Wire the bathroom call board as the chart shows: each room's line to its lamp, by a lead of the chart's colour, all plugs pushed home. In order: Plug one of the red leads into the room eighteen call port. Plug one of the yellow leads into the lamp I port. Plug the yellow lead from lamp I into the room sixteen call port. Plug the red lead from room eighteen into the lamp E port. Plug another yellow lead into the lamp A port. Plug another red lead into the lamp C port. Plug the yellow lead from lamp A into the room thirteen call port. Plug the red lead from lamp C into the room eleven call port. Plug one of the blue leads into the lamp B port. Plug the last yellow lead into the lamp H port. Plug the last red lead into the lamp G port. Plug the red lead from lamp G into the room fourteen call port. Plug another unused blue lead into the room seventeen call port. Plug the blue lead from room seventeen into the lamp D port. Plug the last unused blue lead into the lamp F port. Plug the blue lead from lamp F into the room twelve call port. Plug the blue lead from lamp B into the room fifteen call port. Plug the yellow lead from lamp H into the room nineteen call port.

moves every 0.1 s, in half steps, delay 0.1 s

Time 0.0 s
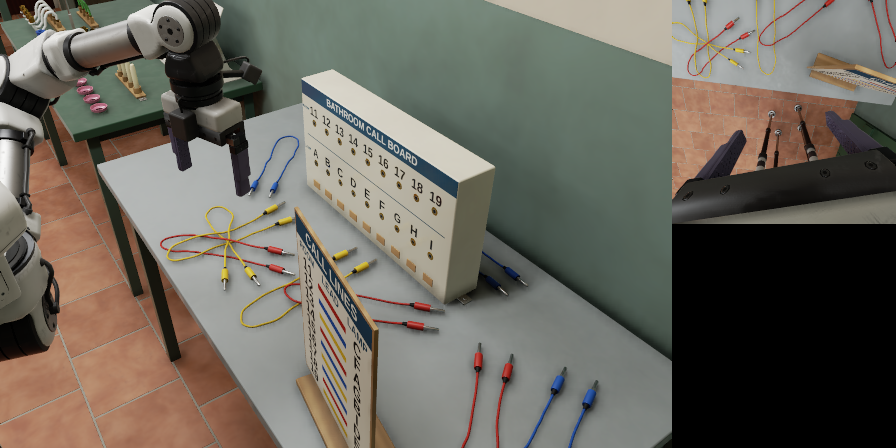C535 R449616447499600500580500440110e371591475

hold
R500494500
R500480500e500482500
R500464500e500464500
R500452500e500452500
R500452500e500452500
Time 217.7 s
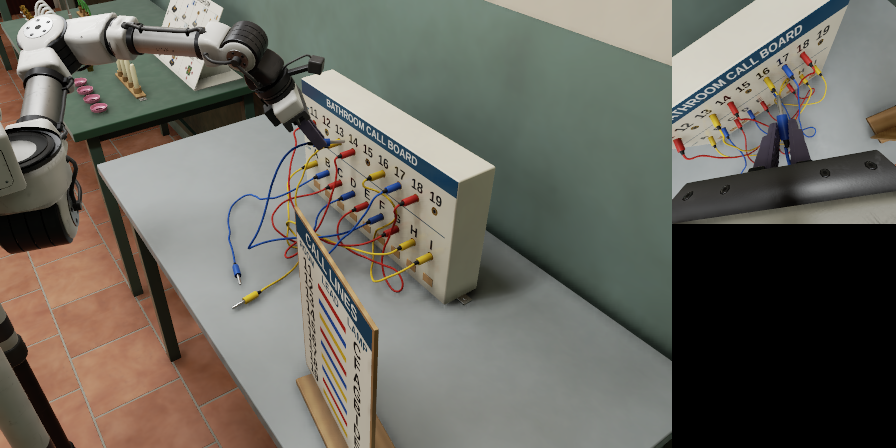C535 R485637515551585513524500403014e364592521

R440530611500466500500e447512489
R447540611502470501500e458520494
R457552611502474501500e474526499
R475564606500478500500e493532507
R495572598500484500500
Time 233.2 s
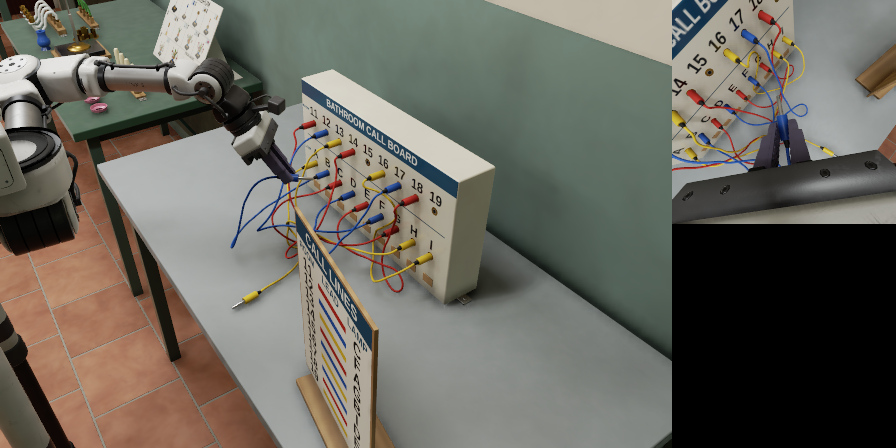C535 R475653508555583499499500400014e355605522

R560508547501438496500
R569524556502442497500e592472514
R574538559501446498500
R570544554501460498500
R562544544501476498500
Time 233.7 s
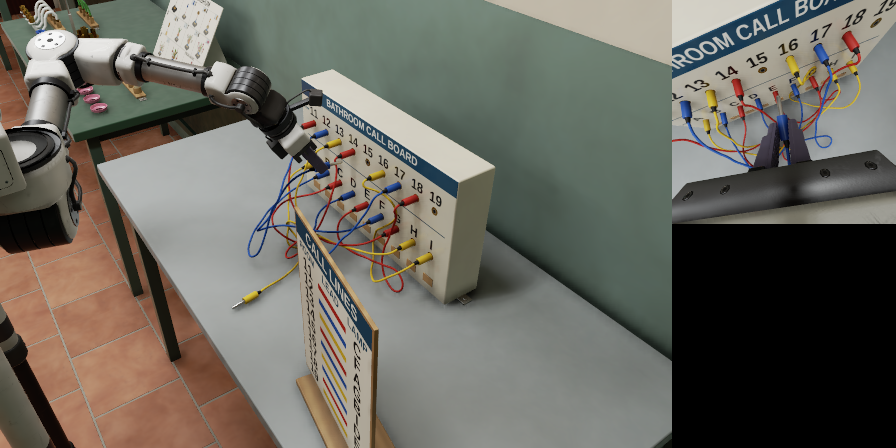C535 R491658521550583526547500412014e377600525

R545536533502488501500
R532526524e537510503
R515516513500498500500
R507506504
hold
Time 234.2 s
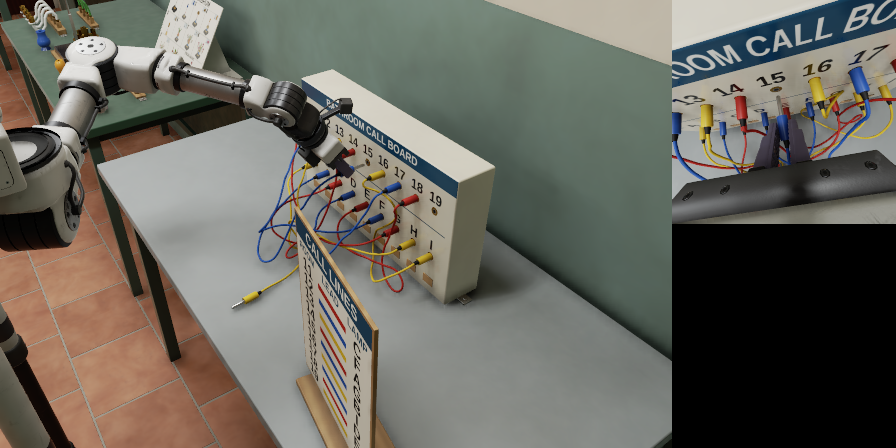C535 R500665527548582531554500416014e385603526

hold
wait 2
R502496504498500503500
R506492506496502507500
R513492509
R517496511498500503500
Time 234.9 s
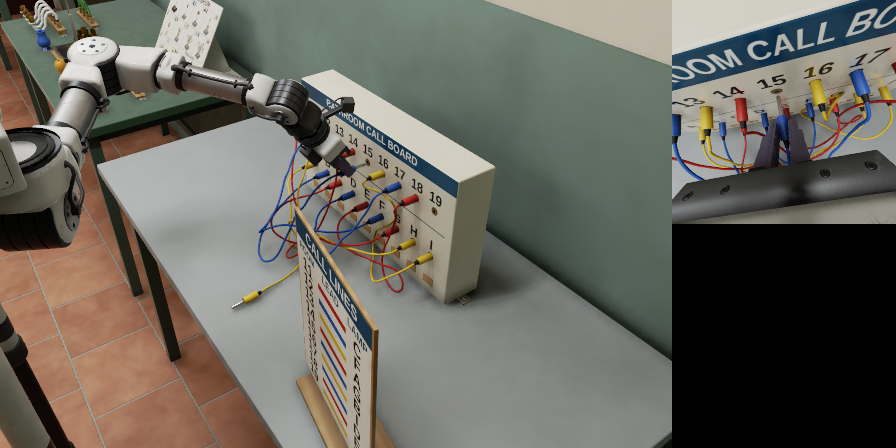C535 R501664528546584529553500415014e387603526

R518500512
R519500511
R518500510
R518500510
R518502512
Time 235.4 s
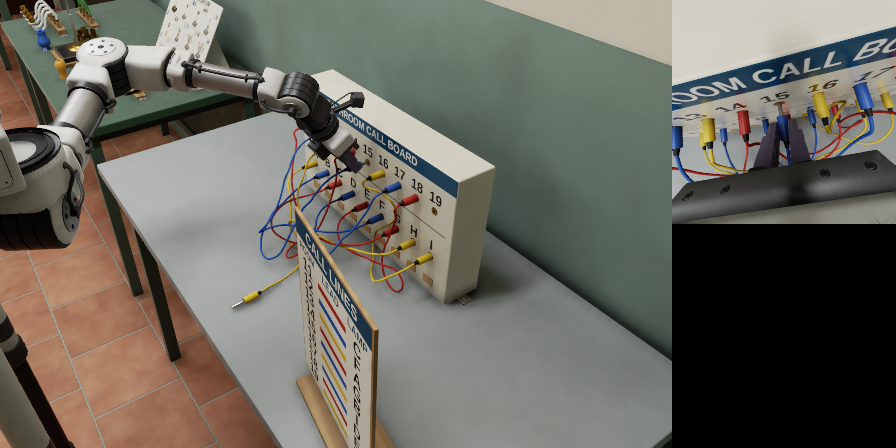C535 R505663530545585529554500416014e391604526

R518500510
R520500513
R526500515e516498498
R529500517
R528500516
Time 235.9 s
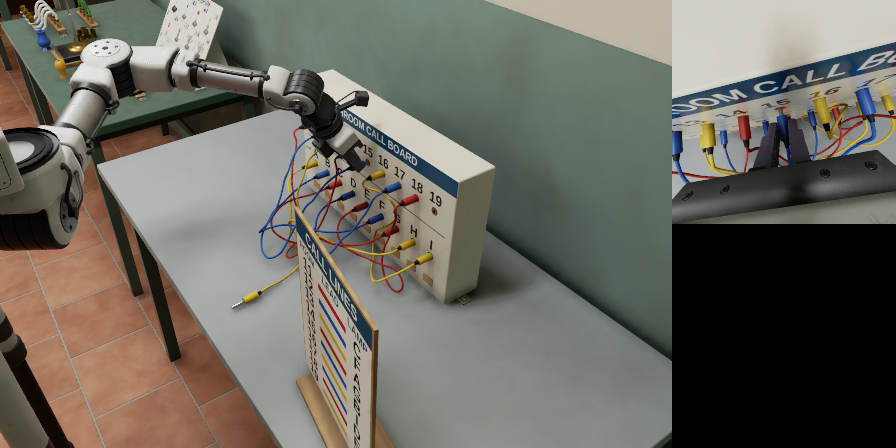C535 R507664532543586527554500416014e393604526

R521500512
hold
R512498508
R507498504
R505498503
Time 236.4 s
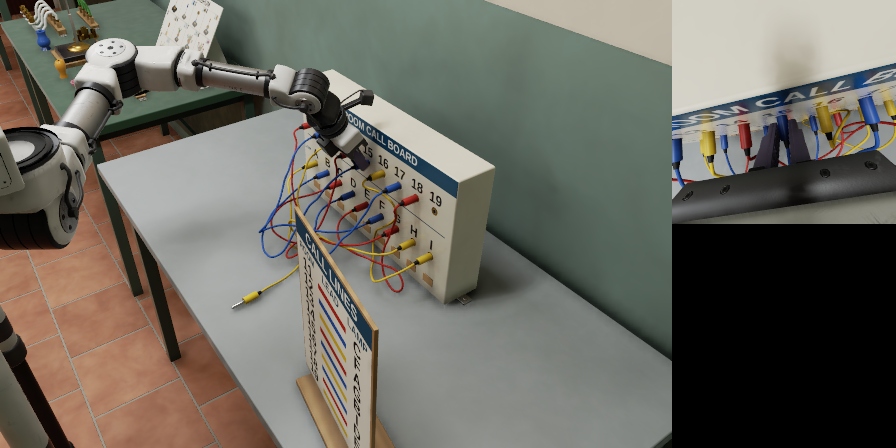C535 R508664532543586528554500416014e394604526

hold
hold
R500500500500500500500
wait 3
R500500500500500500518
hold
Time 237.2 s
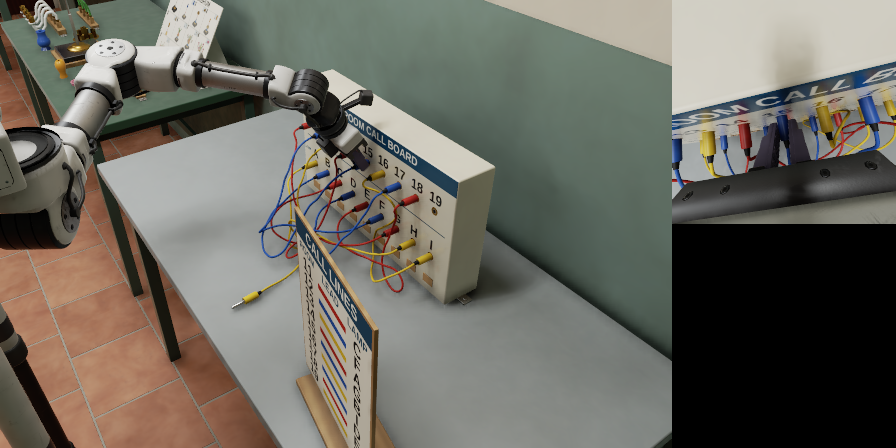C535 R508664532544586528554500416014e393604526

hold
hold
hold
hold
R497494498501500498500
R487478491502504497500
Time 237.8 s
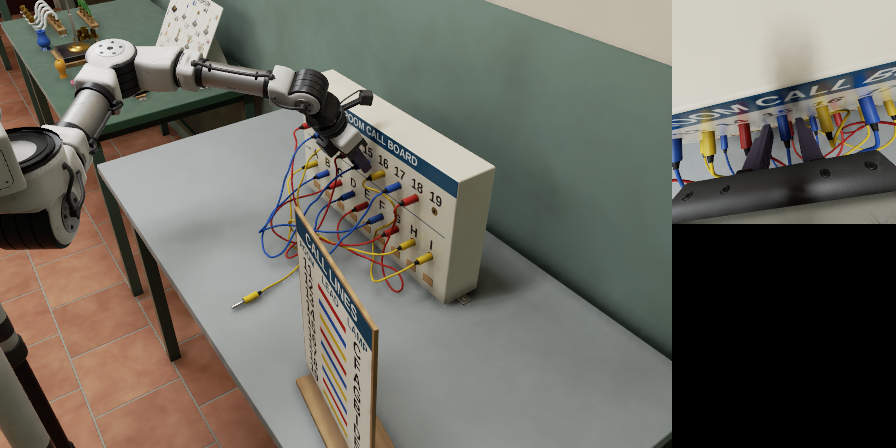C535 R508664532544586528554500416032e393604526

R475458480502512497500
R460438470500526500500
R451436465499542502500e433480496
R456450465499554502500e436498498
R462470467501560503500e444516501
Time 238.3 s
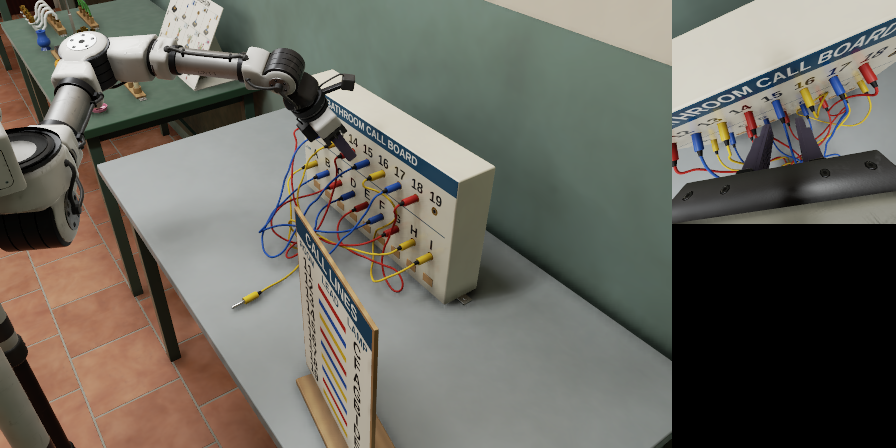C535 R499651526550585519535500406032e383601526

R466488468501564503500e456534504
R465500467501564503500e465546505
R461512464499564502500e468550505
R460520463499564502500
R458526462499564502500
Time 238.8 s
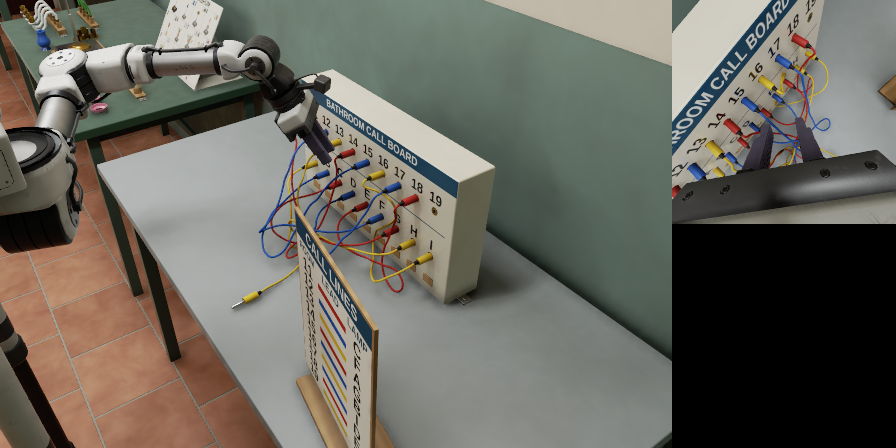C535 R490650518551585491481501402032e372609527

R458528462502562501500
R457530464502562501500e490544501
R459530465502564501500e497538501
R460530466499564502500e502536501
R460528466499564502500e513534502
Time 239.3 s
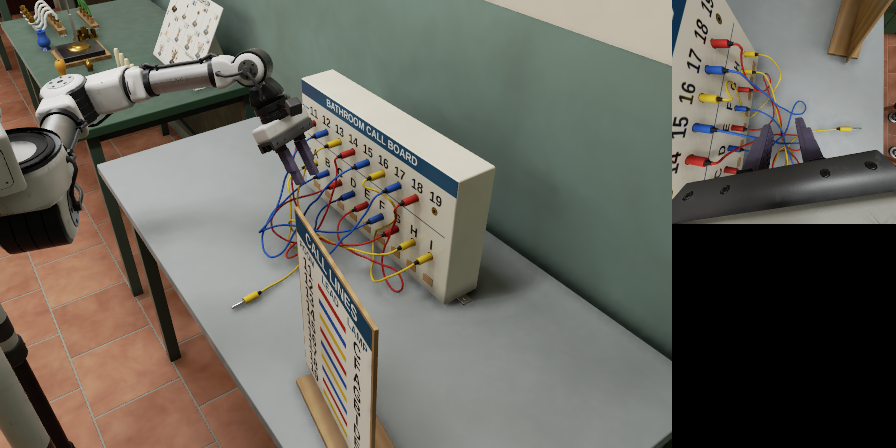C535 R479658507537586465428502430032e368623527

R459528468499562502500e512528501
R461530469500562500500e516526501
R462532470500562500500e521522502
R464534468502564501500e525522502
R462536470502564501500e528520502
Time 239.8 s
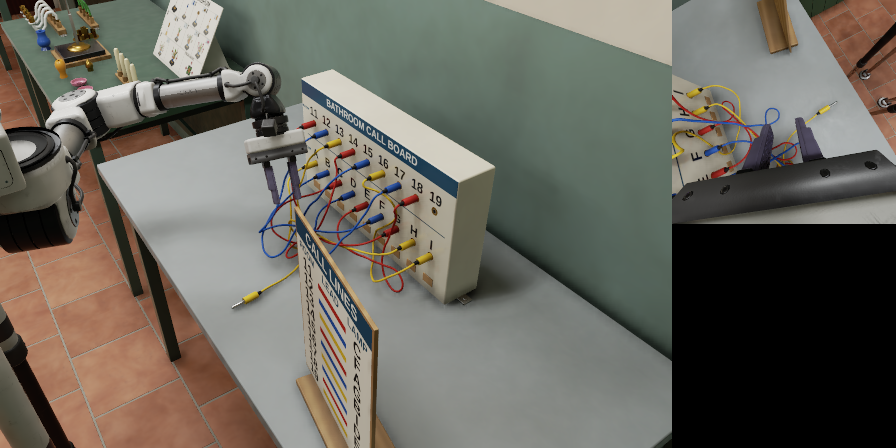C535 R470665500516586451404502472032e371628527

R461538469499564502500e526522501
R460540470499562502500e526516501
R461540472499562502500e529516500
R461542472499562502500e528500502
R463542473499562502500e527482503
